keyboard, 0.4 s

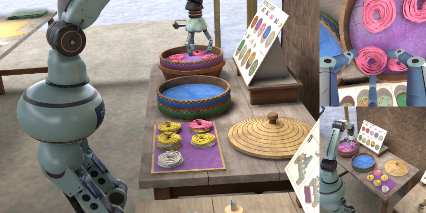R 124 525 1876, 0 100 0, 68 0 73, 73, tips 0 -45 146, 38 22 146, -38 22 146. Base. Camera 690, -3 38 92, 100 8 0

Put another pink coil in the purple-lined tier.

> f29 x15
